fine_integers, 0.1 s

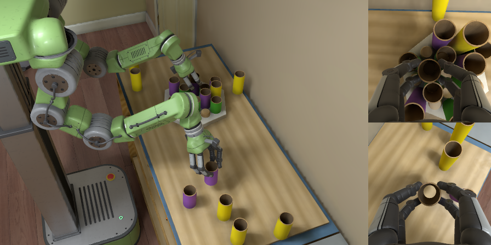R 470 -418 124, 24 -40 -88, -85 -52 0, 28, tips 19 -22 146, 18 23 146, -18 22 146, -18 -23 146. L 573 34 103, 43 1 -90, 1 -100 -1, 32, tips 19 23 146, 18 -24 146, -18 -24 146, -18 22 146. Base. Camera 146 -1099 1165, 22 64 -74, 95 -32 0
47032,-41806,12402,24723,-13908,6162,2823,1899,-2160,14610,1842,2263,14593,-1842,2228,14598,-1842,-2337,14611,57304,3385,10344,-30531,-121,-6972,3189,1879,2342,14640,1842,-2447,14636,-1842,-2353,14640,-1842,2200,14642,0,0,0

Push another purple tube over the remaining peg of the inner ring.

47982,-39497,13898,25378,-12991,6305,1352,1883,-1219,14308,1842,900,14174,-1842,869,14146,-1842,-944,14187,57312,3338,10367,-30533,-128,-6938,3410,1879,2442,14640,1842,-2647,14636,-1842,-2553,14640,-1842,2399,14642,16,-10,-2
